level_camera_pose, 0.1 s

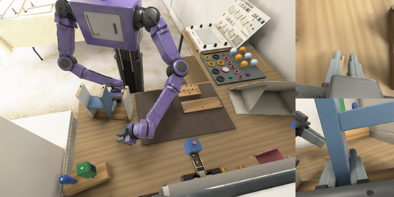R -237 732 411, -8 -7 -99, -100 0 8, 20. L -163 730 245, -70 71 5, 7 0 100, 16. Base. Camera 799, -1 83 56, 100 2 0
R441683353492493401400500508020 L459683311430571505507500600016 B500500500

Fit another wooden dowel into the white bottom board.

R441683353492493401400500508000 L459688311430571506508500600016
